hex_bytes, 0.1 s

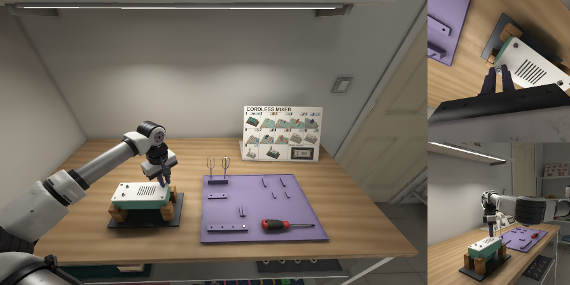R -187 492 406, 0 100 0, -70 0 -72, 14. Base. Camera 632, 0 60 80, 100 0 0

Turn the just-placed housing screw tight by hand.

7FD8047F57FD7FD54ADFF800800800
